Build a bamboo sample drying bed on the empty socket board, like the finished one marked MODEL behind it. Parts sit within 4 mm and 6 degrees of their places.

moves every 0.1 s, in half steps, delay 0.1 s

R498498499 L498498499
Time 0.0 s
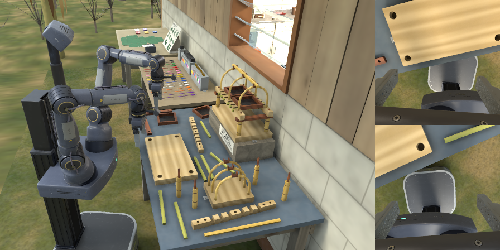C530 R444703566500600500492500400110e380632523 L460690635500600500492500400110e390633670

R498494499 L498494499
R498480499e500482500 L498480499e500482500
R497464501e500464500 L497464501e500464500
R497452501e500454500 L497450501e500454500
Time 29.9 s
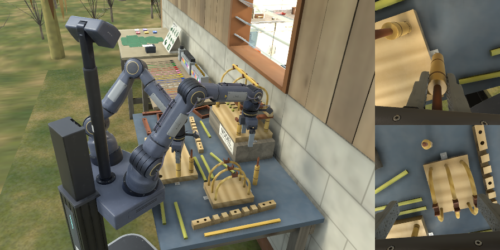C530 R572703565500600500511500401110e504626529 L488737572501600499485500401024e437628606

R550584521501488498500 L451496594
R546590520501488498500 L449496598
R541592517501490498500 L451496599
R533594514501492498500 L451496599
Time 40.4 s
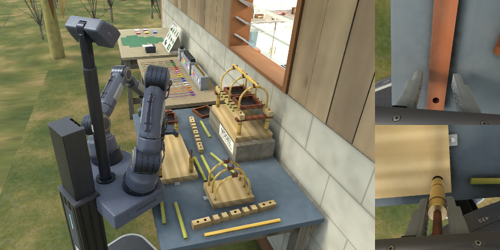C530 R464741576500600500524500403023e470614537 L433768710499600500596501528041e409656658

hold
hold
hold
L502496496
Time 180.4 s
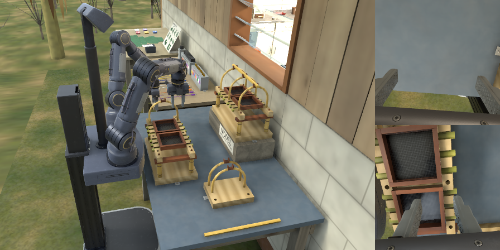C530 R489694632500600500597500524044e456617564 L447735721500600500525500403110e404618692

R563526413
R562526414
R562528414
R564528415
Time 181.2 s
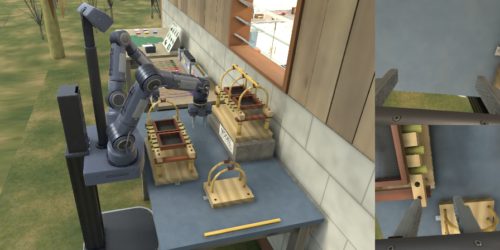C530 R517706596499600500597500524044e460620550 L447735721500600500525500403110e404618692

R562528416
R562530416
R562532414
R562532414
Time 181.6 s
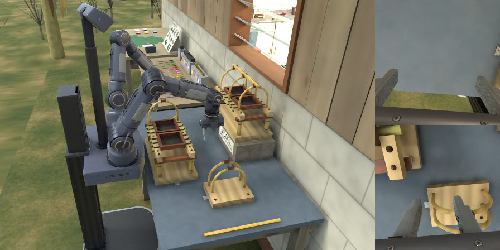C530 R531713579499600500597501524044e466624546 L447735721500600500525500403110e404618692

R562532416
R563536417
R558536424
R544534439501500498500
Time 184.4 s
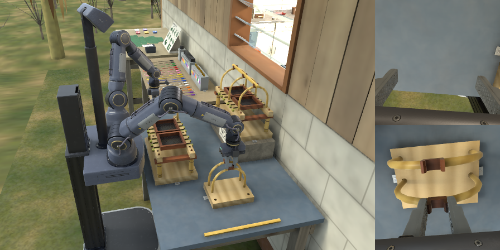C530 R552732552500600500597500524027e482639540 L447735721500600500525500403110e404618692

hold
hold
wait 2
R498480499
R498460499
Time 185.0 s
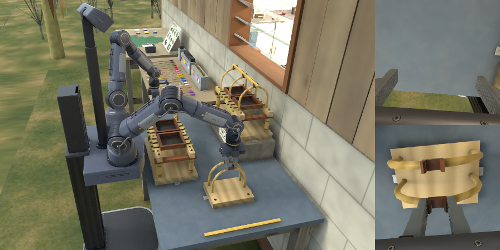C530 R552732552499600500597501524027e483639541 L447735721500600500525500403110e404618692

R497444501
R497438501
R495422502
R491408505
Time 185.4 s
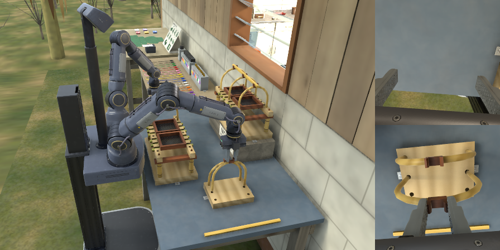C530 R552721552500600500597500524027e480636541 L447735721500600500525500403110e404618692

R485398513
R477398520
R468404529
R461410537
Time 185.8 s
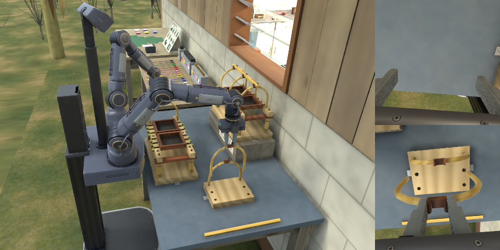C530 R549700555500600500597500524027e473630542 L447735721500600500525500403110e404618692

R449420547
R439430553
R434442560
R430454564
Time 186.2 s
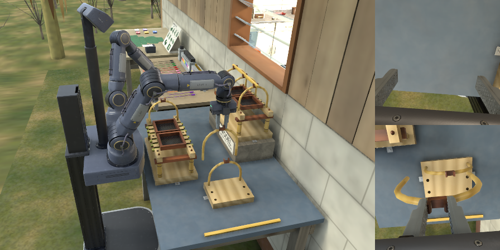C530 R538683566500600500597500524027e464623543 L447735721500600500525500403110e404618692

R428466568
R425474571
R425484571
R422490572
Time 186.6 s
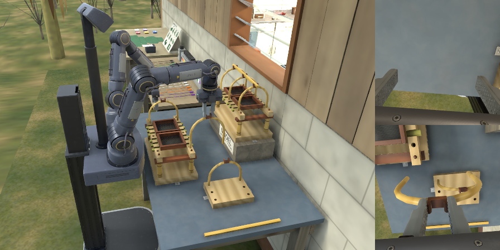C530 R522677580500600500597500524027e454618543 L447735721500600500525500403110e404618692

R422496572
R422498572
R422500572
R425504571
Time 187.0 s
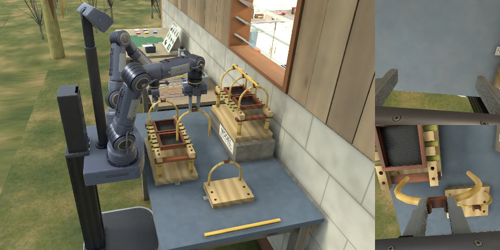C530 R506676596500600500597500524027e448616544 L447735721500600500525500403110e404618692

R424506572
R423506570
R422510572
R422516572
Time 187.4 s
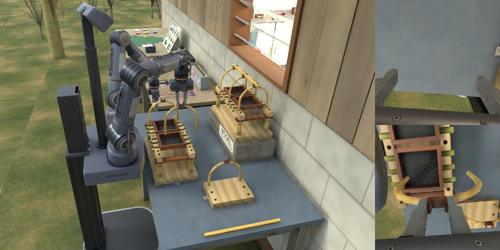C530 R490678611500600500597500524027e446615546 L447735721500600500525500403110e404618692

R426524569
R433532561501500498500
R454538540
R475536519
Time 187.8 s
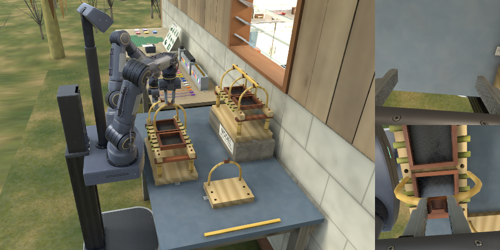C530 R475684625501600500597499524027e447614552 L447735721500600500525500403110e404618692

R492522503
hold
hold
R499498497
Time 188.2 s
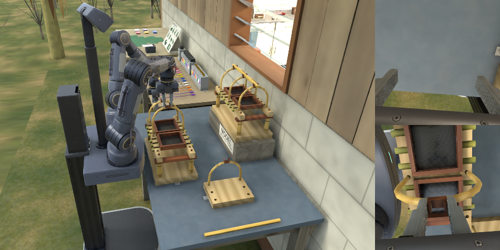C530 R474688627500600500597500524027e448614554 L447735721500600500525500403110e404618692

hold
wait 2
R500500496
hold
hold
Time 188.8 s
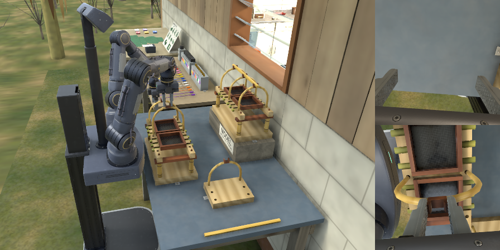C530 R474688627500600500597500524027e448614554 L447735721500600500525500403110e404618692

hold
R496500498
R496504498
R496508498499502502500
R497510496
R499510497502500501500
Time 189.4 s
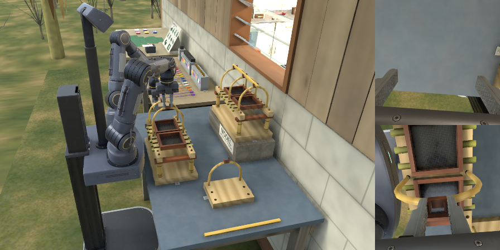C530 R474689627500600500597500523027e448614554 L447735721500600500525500403110e404618692

R499508497
R499508497
R498508499
R496510498
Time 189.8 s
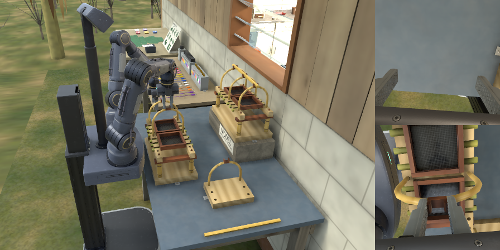C530 R474691626500600500597500523027e449615554 L447735721500600500525500403110e404618692

R496510498
R497510496
R499510497
R498510499
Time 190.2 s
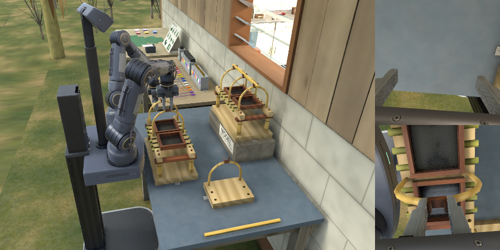C530 R474694626500600500597500523027e449615555 L447735721500600500525500403110e404618692

R498510499
R496510498
R497508496
R499506497
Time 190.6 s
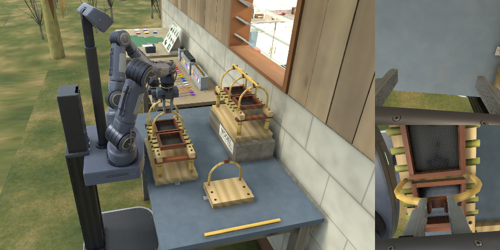C530 R474696627500600500597500523027e450615555 L447735721500600500525500403110e404618692

hold
hold
R498502499500500500513
hold
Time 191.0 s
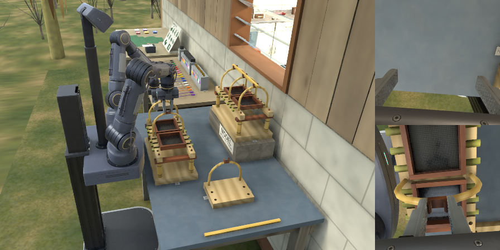C530 R474697626500600500597500523027e450615555 L447735721500600500525500403110e404618692

R496500498
hold
hold
hold
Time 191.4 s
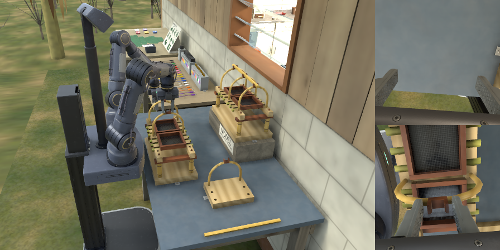C530 R474697627500600500597500523040e450615555 L447736721500600500525500403110e404618692

R499498497
hold
hold
hold
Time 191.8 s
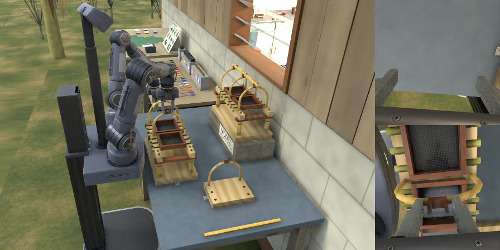C530 R474697626500600500597500523040e450615555 L447735721500600500525500403110e404618692

R499496497
R499478497
R506460492500500500504
R530464470
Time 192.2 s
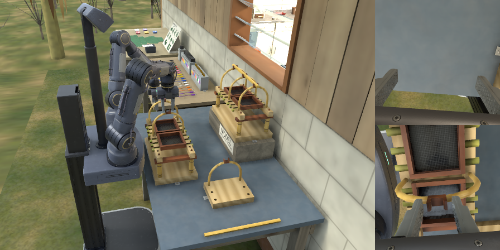C530 R474694626500600500597500523040e450615555 L447735721500600500525500403110e404618692

R559480446
R575502434
R579518431
R575528434
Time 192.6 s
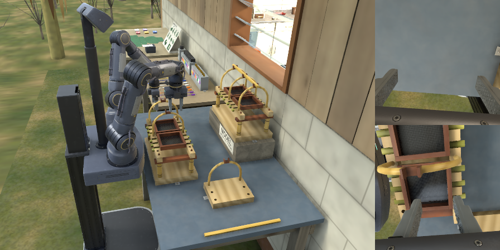C530 R487692616499600500597500523044e449615550 L447735721500600500525500403110e404618692

R574530433
R574532433
R572534437
R575538436
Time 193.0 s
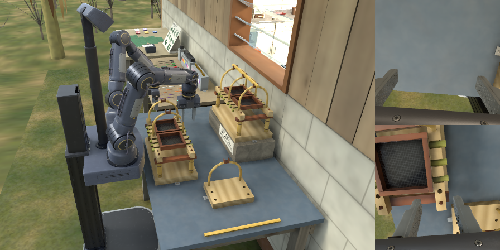C530 R503698602499600500597501523044e452617547 L447735721500600500525500403110e404618692

R574538438
R575538436
R572538437
R572540437
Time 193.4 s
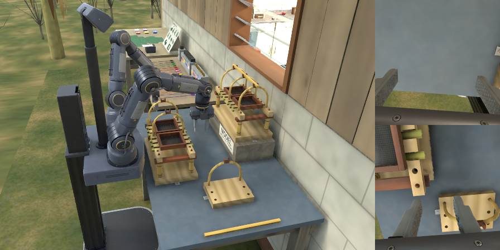C530 R519707589499600500597501523044e459620546 L447735721500600500525500403110e404618692

R572540437
R571540438
R572542437
R569544442501498498500
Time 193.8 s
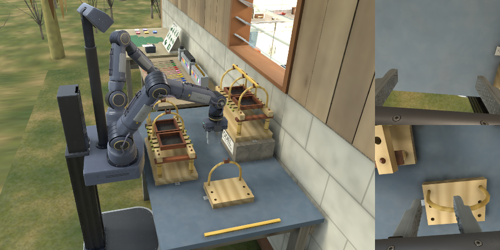C530 R535716576499600500597501523044e468625545 L447735721500600500525500403110e404618692

R564544444
R546540458
R531532472498500499500
R514518489
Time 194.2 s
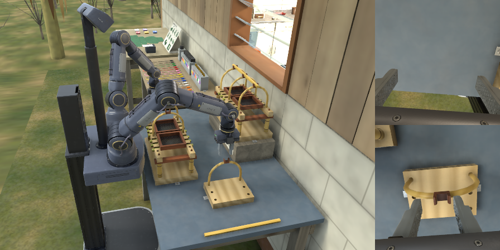C530 R547725566499600501597500524044e478634544 L447735721500600500525500403110e404618692

hold
R498498499
hold
hold
hold
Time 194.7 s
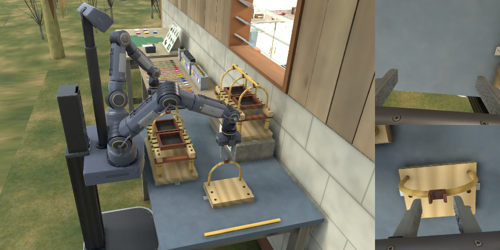C530 R549726565500600500597500524044e480635544 L447735721500600500525500403110e404618692

R497498501
hold
R496498500
hold
hold
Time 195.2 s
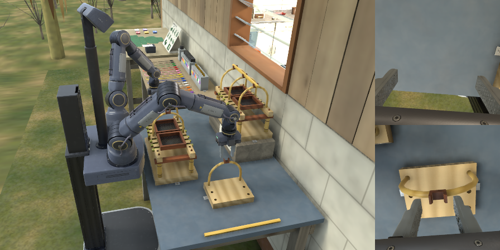C530 R548726565500600500597500524044e480635544 L447735721500600500525500403110e404618692

hold
R500512500
R502524501503500499500
R500528500
R498524499
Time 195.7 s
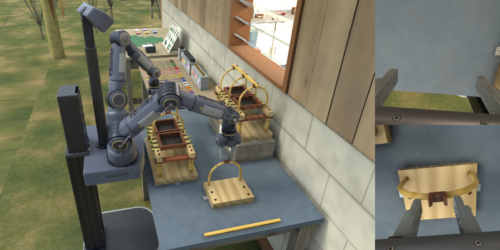C530 R549729565500600500597500524044e481636544 L447735721500600500525500403110e404618692

R496516498
hold
hold
R500498500500500500460
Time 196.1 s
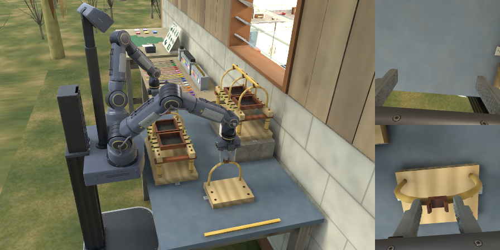C530 R548733565500600501597500524044e482637544 L447735721500600500525500403110e404618692

R500498500500500500460
R498498499500500500460
hold
hold
hold
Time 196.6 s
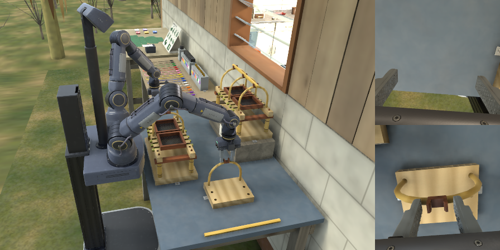C530 R549732565500600501597500524044e482637544 L447735721500600500525500403110e404618692

hold
R497498501500500500464
hold
hold
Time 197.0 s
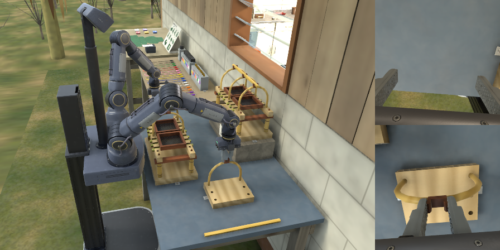C530 R549732565500600501597500524027e482637544 L447735721500600500525500403110e404618692

hold
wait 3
R498480499
R498460499
R498446499
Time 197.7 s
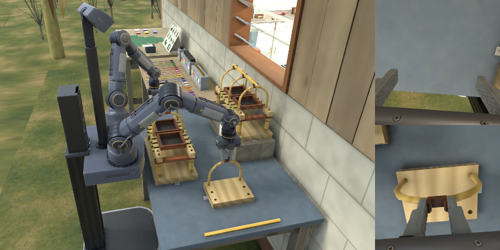C530 R549730565500600501597500524027e482637544 L447735721500600500525500403110e404618692

R493440501
R473432510
R452426517
R433430524
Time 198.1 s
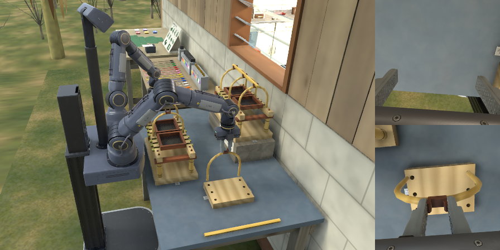C530 R545717567500600501597500524027e476632543 L447735721500600500525500403110e404618692

R422438529
R414444532
R412450532
R409452532
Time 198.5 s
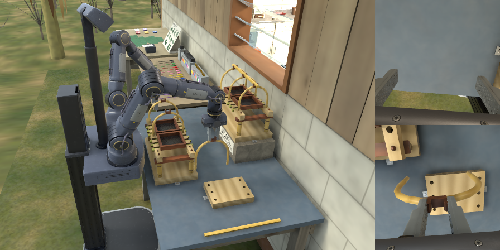C530 R529704573500600501597500524027e462623542 L447735721500600500525500403110e404618692

R409454534
R409456534
R407458533
R409460532500502500500
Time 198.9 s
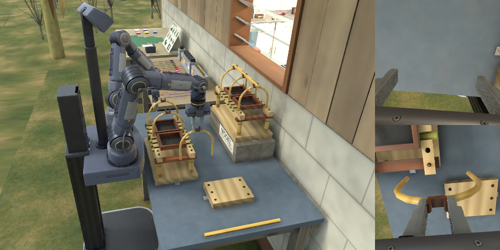C530 R510695580500600501597499524027e447617539 L447735721500600500525500403110e404618692

R409462534
R406464535
R411472533
R433490524
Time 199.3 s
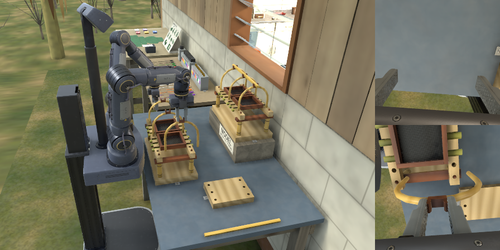C530 R490687587501600500597499523027e435615535 L447735721500600500525500403110e404618692

R458508513
R481510507
hold
hold
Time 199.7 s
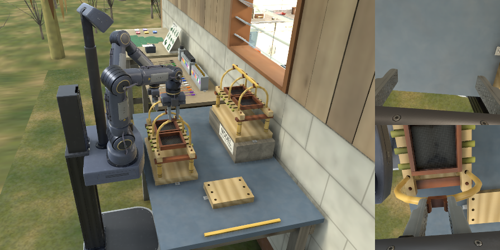C530 R483688590500600501597500523027e431615533 L447735721500600500525500403110e404618692

hold
R497500496
R497502496
R497506496
R497510496
